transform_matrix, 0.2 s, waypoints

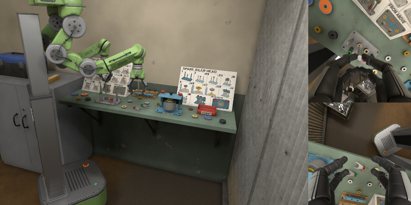R 422 -259 172, 0 0 -100, -87 50 0, 57, tips 18 -36 147, 18 36 147, -18 36 147, -18 -36 147. L 334 74 172, 1 0 -100, 98 -19 1, 6, tips 18 11 147, 18 -11 146, -18 -5 145, -18 5 145. Base. Camera -192 -1408 626, 51 78 -37, 85 -53 4
right matrix: -0.499 -0.867 -0.001 0.422 -0.867 0.499 0.003 -0.259 -0.002 0.003 -1.000 0.172; gripper: 0.057; thumb: 0.018 -0.036 0.147; index: 0.018 0.036 0.147; middle: -0.018 0.036 0.147; ring: -0.018 -0.036 0.147
left matrix: 0.191 0.982 0.005 0.334 0.982 -0.191 0.000 0.074 0.001 0.005 -1.000 0.172; gripper: 0.006; thumb: 0.018 0.011 0.147; index: 0.018 -0.011 0.146; middle: -0.018 -0.005 0.145; ring: -0.018 0.005 0.145
base: 0.000 0.000 0.000

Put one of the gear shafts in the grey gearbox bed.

right matrix: -0.499 -0.867 -0.001 0.422 -0.867 0.499 0.003 -0.259 -0.002 0.003 -1.000 0.171; thumb: 0.018 -0.037 0.147; index: 0.018 0.037 0.147; middle: -0.018 0.037 0.147; ring: -0.018 -0.037 0.147
left matrix: 0.191 0.982 0.000 0.334 0.982 -0.191 0.001 0.074 0.001 0.000 -1.000 0.169; gripper: 0.000; thumb: 0.018 -0.001 0.141; index: 0.018 0.006 0.139; middle: -0.018 0.008 0.138; ring: -0.018 -0.008 0.138
